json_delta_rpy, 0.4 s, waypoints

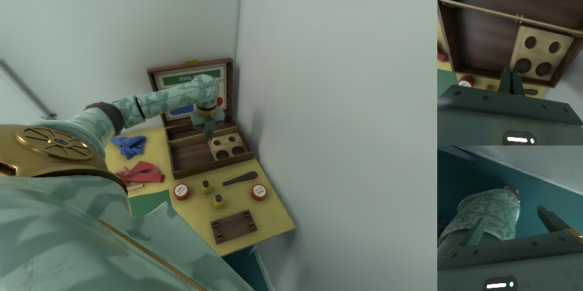R 186 -193 606, 0 0 -100, 0 -100 0, 110. L 448 391 900, -1 -1 -100, 84 -55 0, 3. Base. Head 41 49. Camera 119 52 1387, 50 43 -75, 66 -75 0

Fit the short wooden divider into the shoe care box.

{"right": {"position": {"x": 0.0, "y": -0.1, "z": -0.1}}, "left": {"position": {"x": 7.4, "y": 11.4, "z": -28.7}, "rotation": {"roll": 0.3, "pitch": -0.4, "yaw": 2.5}, "grip": 0.00}, "base": {"forward": 0.0, "left": 0.1, "turn_left": 0.0}}
